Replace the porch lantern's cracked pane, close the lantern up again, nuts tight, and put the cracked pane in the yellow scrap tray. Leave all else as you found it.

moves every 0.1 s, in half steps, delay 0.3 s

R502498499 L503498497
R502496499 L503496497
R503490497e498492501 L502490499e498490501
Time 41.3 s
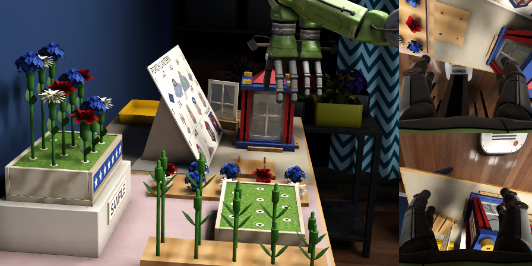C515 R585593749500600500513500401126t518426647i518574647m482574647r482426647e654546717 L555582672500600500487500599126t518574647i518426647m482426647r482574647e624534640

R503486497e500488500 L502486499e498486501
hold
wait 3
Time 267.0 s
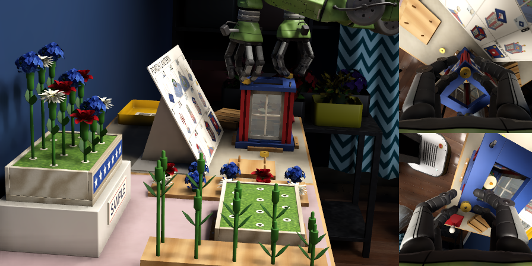C515 R571578733503600493408500460029t518477646i518523646m482523647r482477646e642538754 L534578707495600496433500575029t519523647i518478646m482477647r482523647e610526685

R506498517502382499500e503458501 L519498500500384500500e494504501
R503498517500384500500 L518498503500384500500
R499498514498384501500 L517498508500382500500
R497500514500382500500e499494498 L516502511500382500500
R492498514501382502500e496504498 L511498514500382500500e494510501
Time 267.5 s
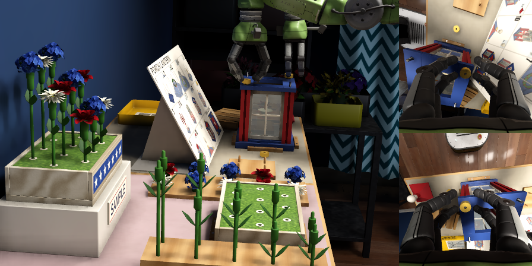C515 R574578738507600500505500400029t518477646i518523646m482523647r482477646e644527755 L538578706502600494407500464029t519523647i518478646m482477647r482523647e609529685

R490498511501382502500e496508498 L508498514500382500500e494498501
R488496507500384500500 L505496516502384499500
R486500504500382500500e494504499 L504500514502384499500e494502499
R486498499500382500500 L499498514500382500500
R486498497501382502500 L497498514500382500500
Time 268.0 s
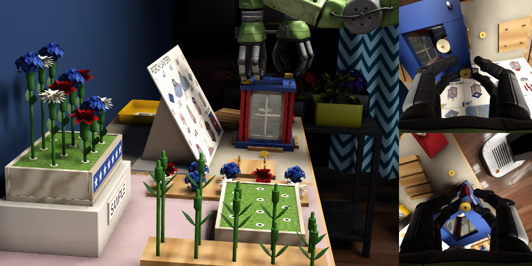C515 R572578741504600506586500449029t518477646i518523646m482523647r482477646e644527755 L540578709506600498479500402029t519523647i518478646m482477647r482523647e609531686

R487498494501382502500 L491498512501382502500
R489500490500384500500 L489498509501382502500
R493500488500386500500 L487500506500386500500
R495506489498404501500 L489506502500404500500
R499512491498428501500t500502500i500497500m500496500r500502500e496528500 L493510500501426502500t500497500i500502500m500504500r500497500e497502499
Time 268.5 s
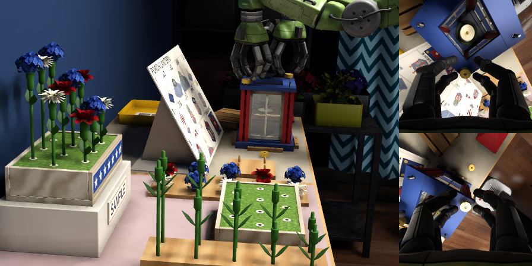C515 R567578741496600506578499563029t518477646i518523646m482523647r482477646e644525755 L539578714504600506584500445029t519523647i518478646m482477647r482523647e608534686

R500508496500460500500t500505500i500495500m500494500r500504500 L497508499501458502500t500495500i500504500m500506500r500495500
R502502499500486500500r500504500 Lt500495500m500506500r500495500
Rt500505500i500495500m500494500r500504500 Lt500495500i500504500m500505500r500495500
Rt500504500i500496500m500499499r500504500 L504498500i500504500m500502499r500499500
Rr500504500 L504498500500500500500t500498499i500503499m500505498r500496498
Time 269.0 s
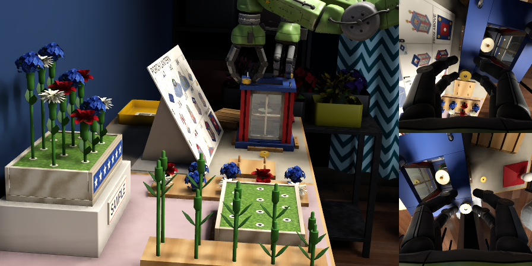C515 R565580739494600502523500597023t518480646i518520647m482520647r482479646e644528755 L536580714499600507600500509023t519519647i518480646m482481647r482520647e608536686

R502498499501508502500t500502499i500496499m500493498r500504499 L504498500500508500500t500496498i500507498m500510496r500491497
R505498504501548502500t500504498i500492497m500488497r500509497 L511498498500548500500t500493497i500510496m500515494r500486495
R509498511500590500500t500507497i500489495m500484495r500512495 L517498497500590500500
R513500513500612500500 L517498494500610500500
R515498509500616500500t500503499 L518498491500616500500
